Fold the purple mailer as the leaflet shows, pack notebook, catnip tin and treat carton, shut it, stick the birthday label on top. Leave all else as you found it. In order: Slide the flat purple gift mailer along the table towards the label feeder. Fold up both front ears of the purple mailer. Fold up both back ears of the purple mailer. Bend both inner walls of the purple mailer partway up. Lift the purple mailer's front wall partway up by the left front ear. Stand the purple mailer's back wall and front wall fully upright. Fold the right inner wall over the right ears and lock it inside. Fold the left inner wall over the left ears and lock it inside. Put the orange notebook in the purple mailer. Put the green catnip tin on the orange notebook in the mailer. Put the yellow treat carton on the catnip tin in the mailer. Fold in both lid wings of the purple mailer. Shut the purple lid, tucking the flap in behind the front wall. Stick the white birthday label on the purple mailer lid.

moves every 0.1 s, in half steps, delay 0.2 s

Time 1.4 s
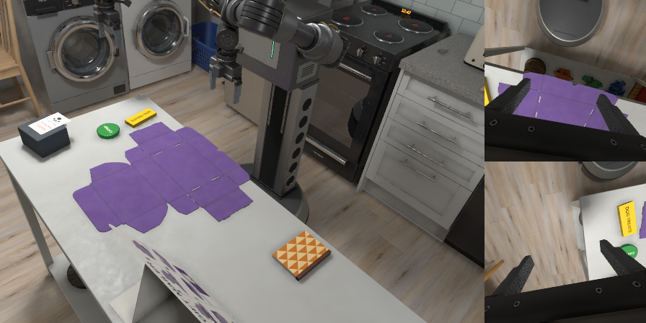C541 R384675619500600500571500429110e416579667 L498685552500600500571500430110e519592499

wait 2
R499498502
R498498506496498499500
R497498510494494500500
R496496514492492500500e507502527
R494496515490492499500e510500532
R493496517486490498500e510506540
R495496517484486500500e512510549
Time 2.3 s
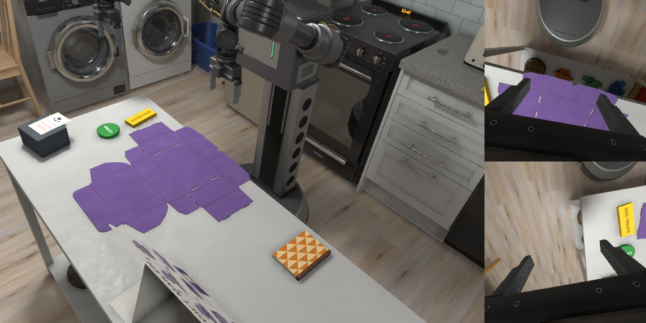C541 R383674620500600497573498431110e417579671 L498685552500600500571500430110e519592499

R495496519481484501500e513514553
R495498519479482502500e513518558
R497502520477480502500e514524562
R500504516474476503500e516532564
R501506511472474505500e515540566
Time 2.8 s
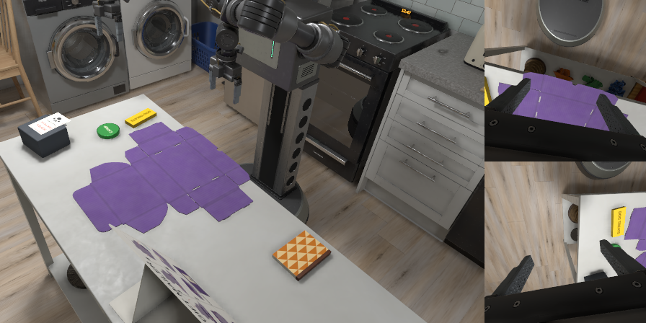C541 R382673624502599483580488441110e420582683 L498685552500600500571500430110e519592499

R503508505467472506500e515546566
R504512499464468509500e513554566
R509514490461466512500e510564563
R512514478458464516500e507572558
R515514467458462518500e503576549
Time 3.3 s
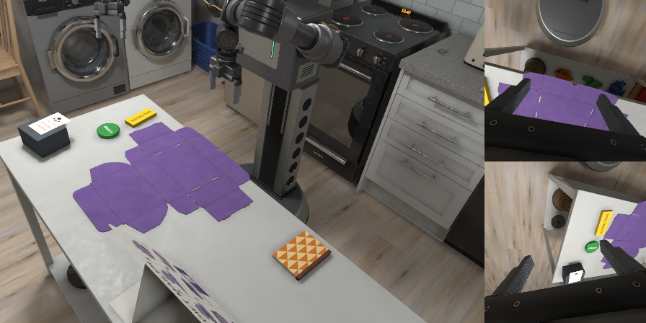C541 R382675627505591459591479465110e424593700 L498685552500600500571500430110e519592499

R518512457455460521500e500582539
R523508444452458524500e495588532
R528502433450458530500e490590520
R531500423450458532500e482590505
R535498418454460533500e476588496
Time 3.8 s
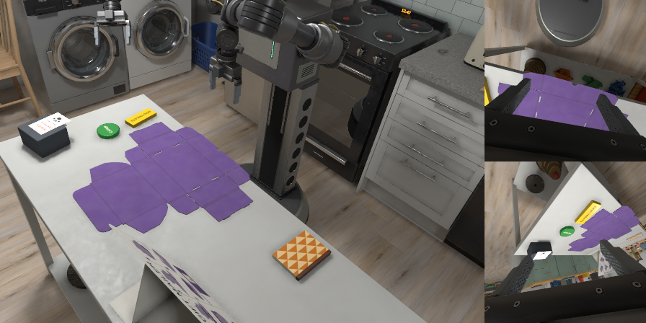C541 R386679618512568428599492509110e424613712 L498685552500600500571500430110e519592499

R540504415459462528500e468586479
R546510415468466525500
R550518416478468521500e461572454 Le501500498
R557518412484466521500e456562440
R562512407487464524500e450548426
